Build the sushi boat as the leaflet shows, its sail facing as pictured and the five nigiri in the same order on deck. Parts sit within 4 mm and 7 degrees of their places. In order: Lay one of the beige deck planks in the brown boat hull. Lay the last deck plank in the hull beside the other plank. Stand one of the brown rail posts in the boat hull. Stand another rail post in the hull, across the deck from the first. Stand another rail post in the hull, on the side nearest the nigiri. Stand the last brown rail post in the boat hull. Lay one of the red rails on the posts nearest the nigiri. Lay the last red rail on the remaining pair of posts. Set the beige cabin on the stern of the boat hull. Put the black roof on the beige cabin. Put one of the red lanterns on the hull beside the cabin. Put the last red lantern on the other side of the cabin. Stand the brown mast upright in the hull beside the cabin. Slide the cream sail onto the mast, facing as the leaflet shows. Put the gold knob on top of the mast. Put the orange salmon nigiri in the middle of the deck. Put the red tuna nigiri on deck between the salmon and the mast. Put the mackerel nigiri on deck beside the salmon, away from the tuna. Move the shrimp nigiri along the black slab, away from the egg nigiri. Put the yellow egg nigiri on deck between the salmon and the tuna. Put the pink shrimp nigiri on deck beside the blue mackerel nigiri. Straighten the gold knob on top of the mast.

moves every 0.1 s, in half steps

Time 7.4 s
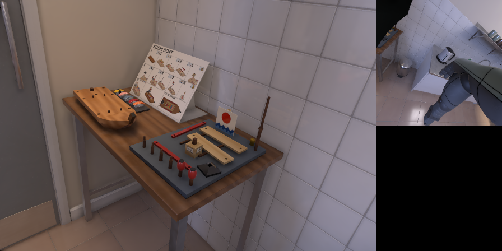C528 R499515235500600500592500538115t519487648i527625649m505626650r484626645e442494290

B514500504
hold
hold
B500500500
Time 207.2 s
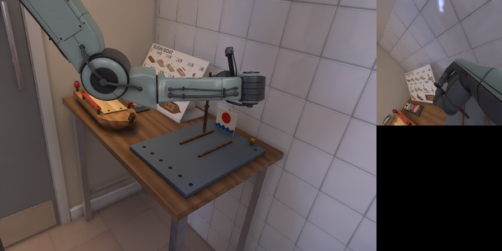C528 R523565463430536562567501575000t522543628i525566631m508554575r486551568e461546390

R421490551
R421490551502502502500
R421490549502502502500
R423490549502502502500
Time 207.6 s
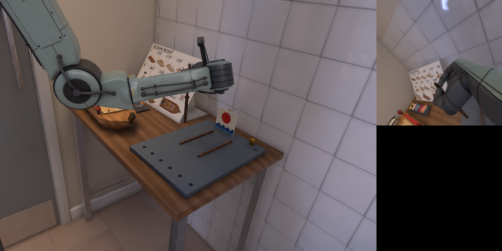C528 R505563474431536563568502573000t522543628i525566631m508554575r486551568e444554392

R423490551502502502500
R421490551500504500500
R421492551
R421490551
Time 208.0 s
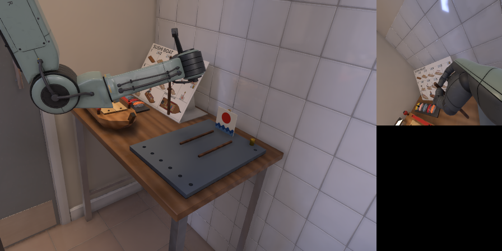C528 R487561486432536564570502572000t522543628i525566631m508554575r486551568e430558392

R423490549502502502500
R423490549500504502500
R423490551500504500500
R421490551
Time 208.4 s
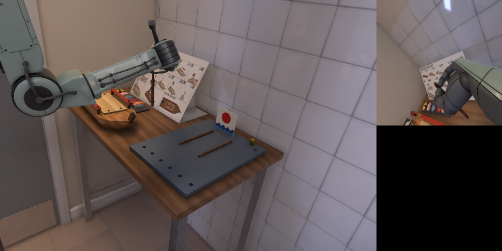C528 R470559497434536566571503570000t522543628i525566631m508554575r486551568e419560390

R421490549500502500500
R423490549500504502500
R423490549
R421492549500502500500
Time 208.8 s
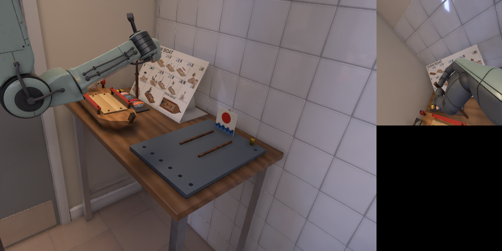C528 R452556509435536567572503569000t522543628i525566631m508554575r486551568e413561388

R423490551500504500500
R423490551
R421490551500502500500
R421490549500504500500
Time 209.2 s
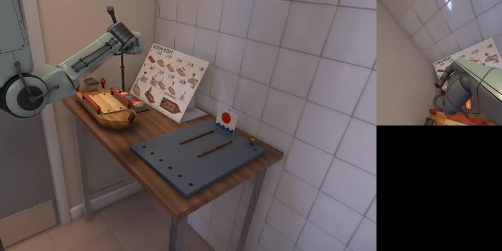C528 R434554520436536568574504567000t522543628i525566631m508554575r486551568e410561387

R423490549
R423490551500502502500
R423490551500504502500
R423490551
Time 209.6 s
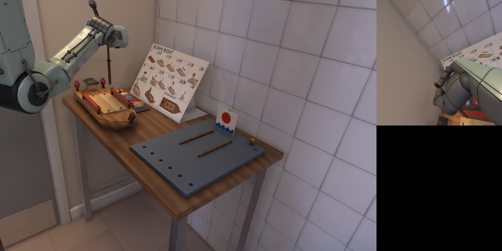C528 R417552532438536570576504565000t522543628i525566631m508554575r486551568e410561391

R425502547500502500500
R432522542500504500500
R451540531
R479554512500502500500
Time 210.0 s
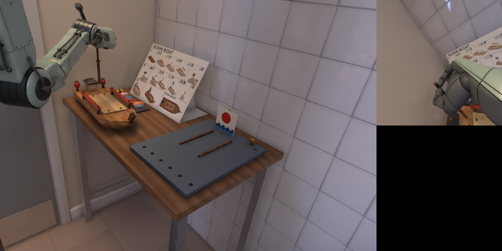C528 R404558540439536571577504564000t522543628i525566631m508554575r486551568e409561396

R498554500
R502544498
R502528498
R500514500
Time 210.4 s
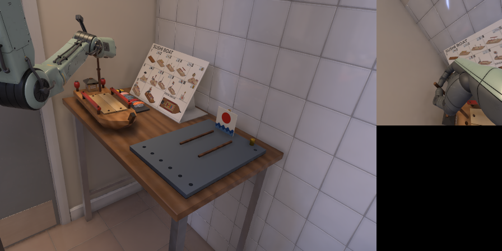C528 R404566540439536571577504564000t522543628i525566631m508554575r486551568e408561394

Rt502506498
hold
R502498498
hold
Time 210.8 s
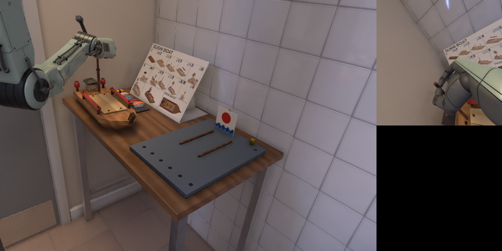C528 R404567540439536571577504564000t523543629i525566631m508554575r486551568e408561394

hold
hold
R490502501
R480504500
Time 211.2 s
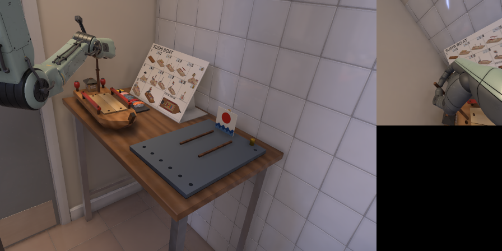C528 R403567540439536571577504563000t523543629i525566631m508554575r486551568e408561394

R482508500
R488512501
R494512499
R498510500
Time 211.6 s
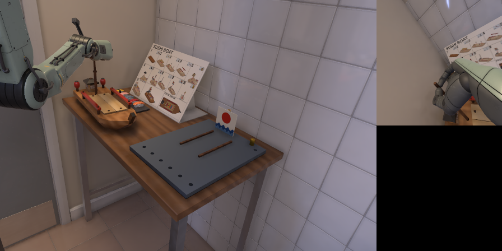C528 R401569540440536571577504563000t523543629i525566631m508554575r486551568e408561394

R500508500
R500506500
R500504500
R500504500
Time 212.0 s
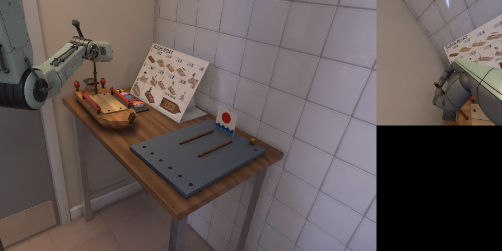C528 R400571540439536571577504564000t523543629i525566631m508554575r486551568e408561394

hold
hold
hold
R500502498
R500504500
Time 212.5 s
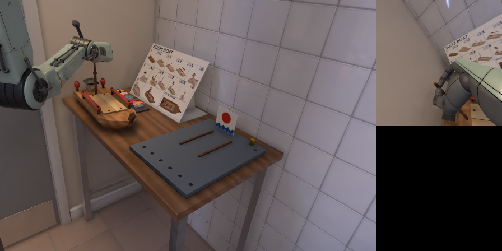C528 R400571540439536571577504564000t523543629i525566631m508554575r486551568e408561393

R500504500
hold
hold
hold
R500504500
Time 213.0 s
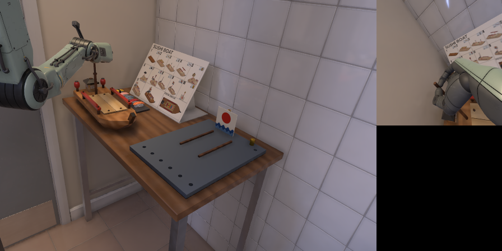C528 R400572540439536571577504564000t523543629i525566631m508554575r486551568e408561393

R500508498
R498512498
R496512498500500498500
R496510498
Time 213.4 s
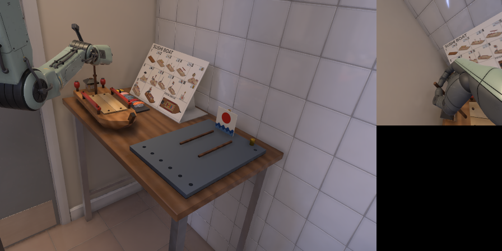C528 R400574540440536571577503564000t523543629i525566631m508554575r486551568e408561393

R498508498
R498506498
R500504500
R500502500
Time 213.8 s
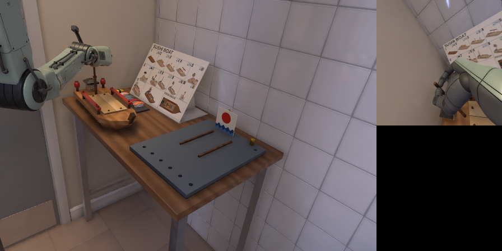C528 R400575540440536571577503564000t523543629i525566631m508554575r486551568e408561393

hold
hold
Rt501503499i500497499
Rt501500500i500499500
Rt500499500i500501500
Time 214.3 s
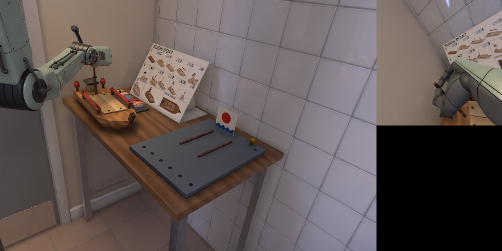C528 R400575540440536571577503564000t523542629i525566631m508554575r486551568e408561393

hold
Rt500499499i500501499
R500500500502500500500i500501499
Rt500495500i499506500m500500501r500500501
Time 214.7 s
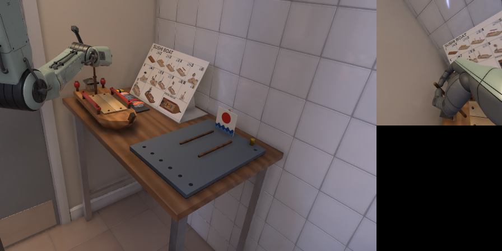C528 R400575540440536571577503564001t523541628i525568630m508554575r486551568e408561393

Rt500493500i499509500m500499506r500498505
Rt500495500i499507500m500498509r500499506
Rt499499500m500498509r500499507
Rm499500507r500499506
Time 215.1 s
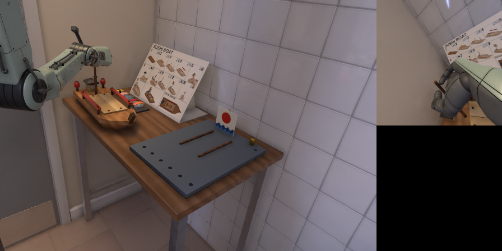C528 R400575540440536571577503564009t522536629i524576630m508551585r487550575e408561393

Rt500501500m499501505r500499505
R504498496t500501500m500501503r500499503
R511494487
R516490479
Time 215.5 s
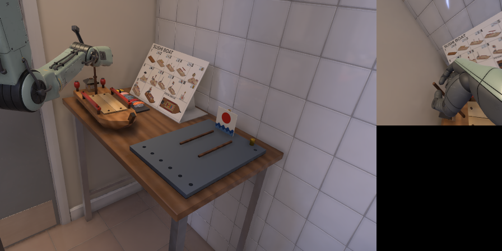C528 R401575538440536571577503564009t522537629i524576630m508552589r487548579e408561391

R520486476
R520486476
R518490480
R511494487
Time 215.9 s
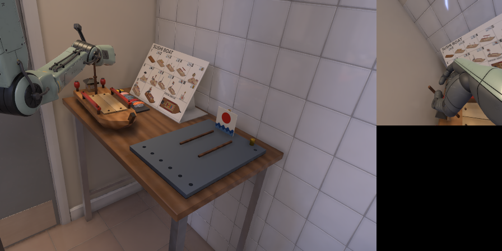C528 R406572533440536572577503563009t522537629i524576630m508552589r487548579e408561387

R505496494
hold
hold
hold
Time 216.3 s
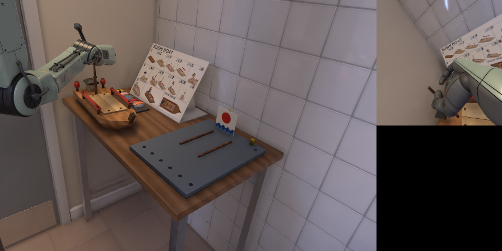C528 R406572533440536571577503564009t522537629i524576630m508552589r487548579e408561386

hold
Rt500496505i499505507m499500505
Rt500483516i500520518m499502525
Rt499466519i503537518m498527548
Rt499463512i504536509m500564550
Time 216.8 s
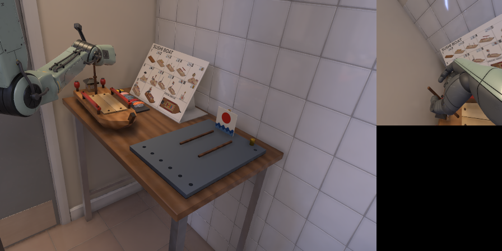C528 R406572533440536571577503564042t522518645i524600649m507558619r487548579e408561386

Rt499471503i507525500m501560530
Rt498485499m502541509
Rt498492499m501518501
Rm501509500
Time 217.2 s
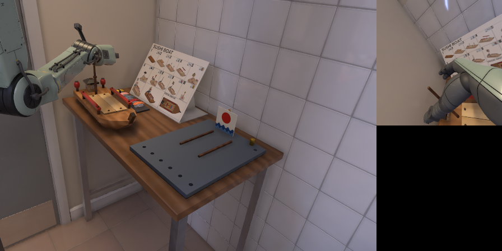C528 R406572533440536571577503564115t520489648i530625649m508622650r487548579e408561386

hold
hold
hold
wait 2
R511500487t500506502i500496501m500499500
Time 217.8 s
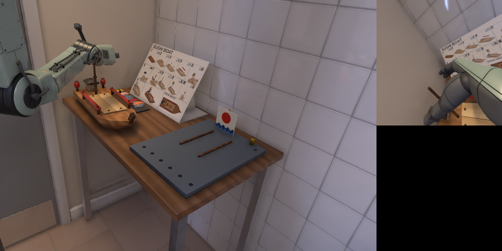C528 R406572532440536571577503564115t519487647i531625649m508626650r487548579e408561386

R525500472498500498500t500510502i500493501m500495500
R542498456493500493500t500512501i500490501m500492500
R559498447487498489500t500511500i500490500m500490500
R577500453485498487500t500509500i500490500m500490500
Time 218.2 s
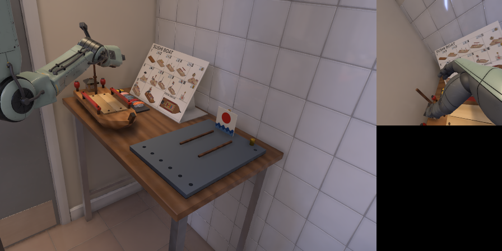C528 R417572522442544568577503564093t519502649i530611650m508616650r487548579e407561380

R590502464485498485500t500509500i500490500m500489500
R597504475483498484500t500510500i500490500m500489500
R600504480483498484500t500510500i500490500m500489500
R602504482483498484500t500509500i500490500m500490500
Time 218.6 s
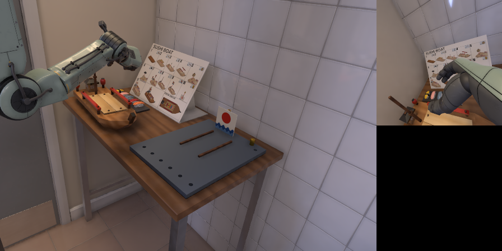C528 R439573516447558561576501565067t519514649i530598650m508601650r487548579e408561384

R602506480483500484500t500508500i500490500m500490500
R602504480484500482500t500508500i500490500m500490500
R600504482484500482500t500508500i500490500m500489500
R598504481484500482500t500509500m500489500
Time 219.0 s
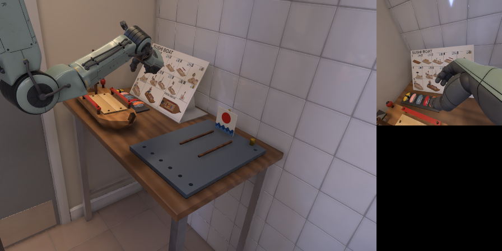C528 R462575511454571553576500565044t519524649i530585650m508588650r487548579e415561392

R598506481483498484500t500510500i500494500m500495500
R600504482483498484500t500504500m500495500
R600504480484500482500t500500499m500499499
R598504479484500482500t500504499i500497499m500496499
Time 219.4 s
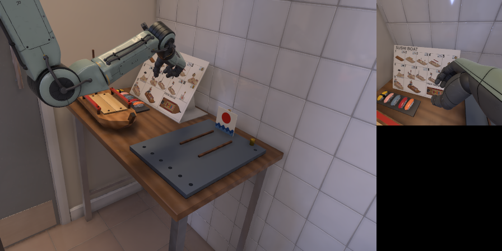C528 R485577506463582543575499566033t519530649i530581650m508582649r487548579e425558400

R598506481484500482500t500502500i500499500m500498500
R598506481484500482500t500502500
R598504479483500484500i500501500
R598504479486500483500
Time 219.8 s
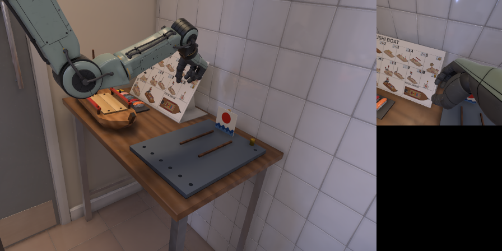C528 R507578501473591532574498567029t520532649i530580650m508580650r487548579e437554407

R598506481486500483500
R598506481484500482500
R598504481484500482500
R598506481486502483500
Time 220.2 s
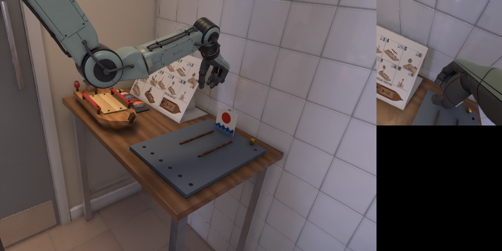C528 R530580496484597521573497568029t520532649i530580650m508580650r487548579e449548412

R596508481486500483500
R596512481484500480500
R588522482484500480500
R559546490486500481500
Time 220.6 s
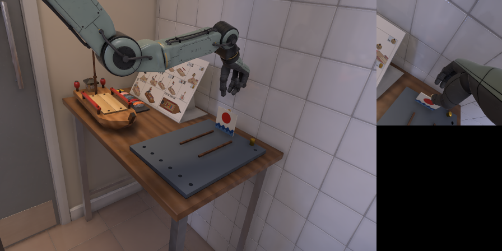C528 R551585491497600509573496569029t520532649i530580650m508580650r487548579e461540416

R526564497488502483500
R506558501491502489500
R500540502497500494500
R498520502
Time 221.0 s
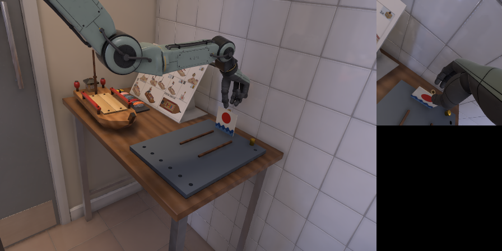C528 R553596490503600503573495569029t520532649i530580650m508580650r487548579e461539417

R498508500
hold
hold
hold
